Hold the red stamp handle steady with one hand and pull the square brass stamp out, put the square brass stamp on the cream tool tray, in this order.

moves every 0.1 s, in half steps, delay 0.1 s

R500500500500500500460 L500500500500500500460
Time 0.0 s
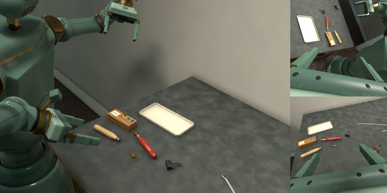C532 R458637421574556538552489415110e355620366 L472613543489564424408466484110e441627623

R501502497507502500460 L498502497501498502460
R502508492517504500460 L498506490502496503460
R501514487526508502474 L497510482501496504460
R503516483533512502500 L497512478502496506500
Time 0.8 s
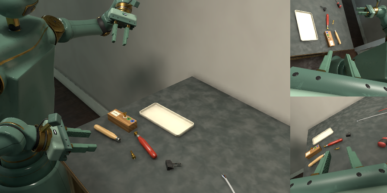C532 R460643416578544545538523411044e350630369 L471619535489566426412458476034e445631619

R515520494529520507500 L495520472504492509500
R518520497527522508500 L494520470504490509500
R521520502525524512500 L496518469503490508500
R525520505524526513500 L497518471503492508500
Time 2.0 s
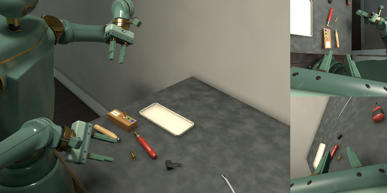C532 R474655420582553522484558420044e368635367 L469630519489569429426446460034e452637610

R533516530504526527500e610538528 L495518472502492510500
R532514536501526526500e614484513 L495518472502492510500
R528510534500522524500e606434502 L495516475503492508500
R525508529497520524500e596422504 L494514477502494506500
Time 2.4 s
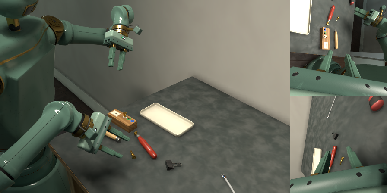C532 R482659428573567508459554426044e390643373 L468634513488570430433442454034e455639605

R524510527495520525500e595436521 L496514476503492508500
R527510532495522528500e600450538 L495518475504492509500
R531510537493522529500e600454550 L495518472504492509500
R530508540493522529500e596450557 L495518472504492509500
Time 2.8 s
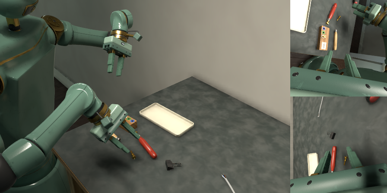C532 R488661433560580494438541433044e411629377 L467638507487571431439440449034e457641601

R529508541492520530500e589448565 L493516473504492509500
R527506539492520530500e579448572 L493516473503492508500
R527504542490518531500e572448579 L495514475501492509500
R525504543490518531500e567450585 L495512479501494509500
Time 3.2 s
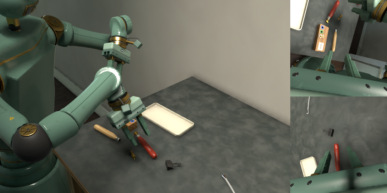C532 R494663442539590481421521442044e430619391 L467641501486572432446437444034e459644595

R523504540491516528500e555454583 L496512481502494506500
R521502534492514523500e542460578 L497510485502494503500
R512498521493510515500e525474553 L495504489
R504498509e510490522 L497500495501500502500
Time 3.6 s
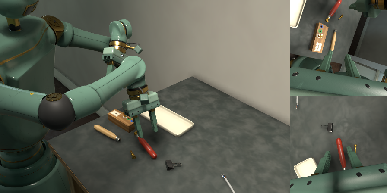C532 R499663450517594470412500452044e443608411 L466644497486573433451436441034e460646591

R500500500501500502500 L499500498
L500500500500500500500
hold
R502522492
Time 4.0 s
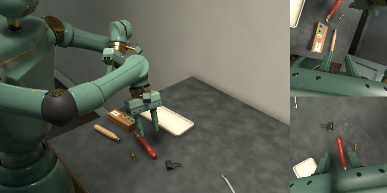C532 R499663450516594470412500452044e443608411 L466644497485573433452436441034e461646591

R508552480
R512572472e497532492
R512572472e495530493
R508558480
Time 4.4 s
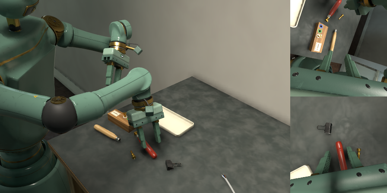C532 R502677445516594470412500452044e443614410 L466644497485573433452436441034e460646591

R507542485
R504524492
hold
hold
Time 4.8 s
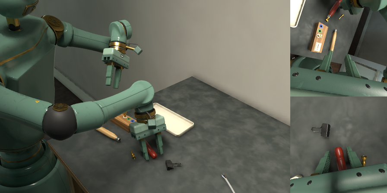C532 R503683442516594470413500452044e442618409 L466644497485573433452436441034e460646591

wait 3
R498498501
hold
hold
R498498501500502500460
R498498501500502500460
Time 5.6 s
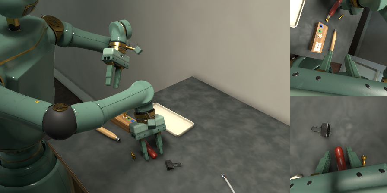C532 R503683443516594470412500452044e442618409 L466644497485573433452436441034e460646591

R500498500500500500460
R499498498500500500490
R497492499500500500490 L499500498
R498472501501498497490 L498502494501498502500
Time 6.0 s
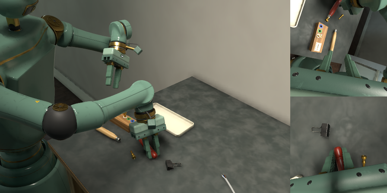C532 R502682443516594470412500452021e442617409 L466644497485573433452436441034e460646591

R496454505504498495500 L498504490501496504500
R489450512513494491500 L495506486501496504500
R483460517521488485500 L494510485501496504500
R480474521528486481500 L496510483502496506500
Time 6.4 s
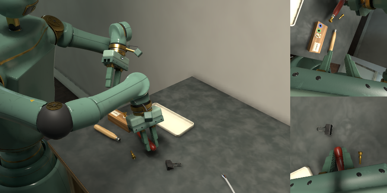C532 R501674445522595477414508449021e441614406 L466646495485573433455435439034e460647589

R480486524530486479500 L496510481503494508500
R481492525530486479500 L496510481503494505500
R480492524530484479500 L495510482503494505500
R478490525528484478500 L496510483502496506500
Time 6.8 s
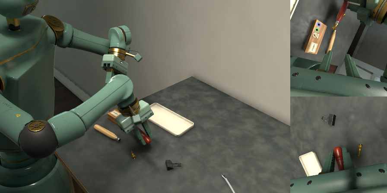C532 R497671450537593500423531445021e433619394 L465648491484573434460434436034e461648586

R478490525528484478500 L495508486502496506500
R478490525530486479500 L496508488501496504500
R478488525530486479500 L498506490502496503500
R478488525530484479500 L498506490
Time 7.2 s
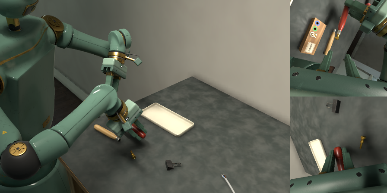C532 R493669455550583524435554446021e423628385 L464650488483573434465433434034e462649583

R479490522526486482500 L496504491501498502500
R483492517521490485500 L497504492499496503500
R488492514514492488500 L498504494
L499502498501500502500
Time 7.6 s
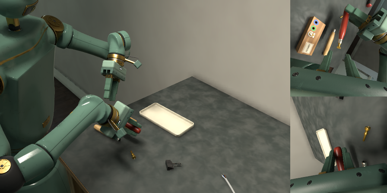C532 R489667460557570543448571452021e413636380 L464651486483574434468433433034e462650581

R497498502503498498500 L498500501501500502500
hold
hold
hold
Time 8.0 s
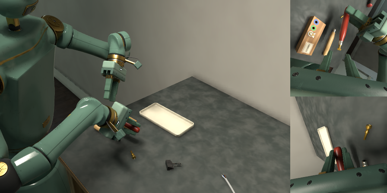C532 R488667460557569544450572453021e412636379 L464652486483574435468433433034e462650581

L494512485499498498500
L491524472498498497500
L488528469
L492526474
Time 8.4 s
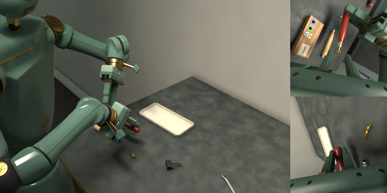C532 R488667460557569544450572453021e412636379 L463655482484573434468433433034e461652579

L494520480e493518483
L495514486
L497506492
hold
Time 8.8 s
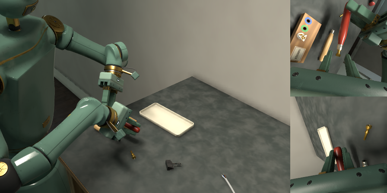C532 R488667460557569544450572453021e412636379 L462659478484573434468433433034e460655576

hold
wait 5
L497500499500498500466
L497502499
hold
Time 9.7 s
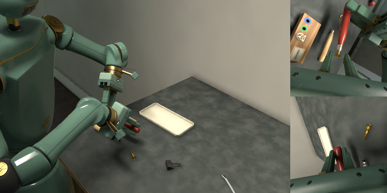C532 R488667460557569544450572453021e412636379 L462659478485573434468433433011e460656575

hold
L495500503
L489498508
R500498500 L479496512
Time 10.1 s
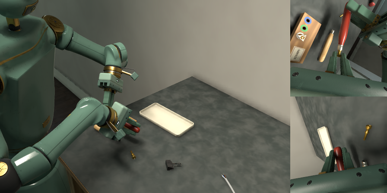C532 R488667460557569544450572452021e412636379 L462660478486573434468433433011e459656576

L471494518
L464494522
L466494524
L479496515500502500500
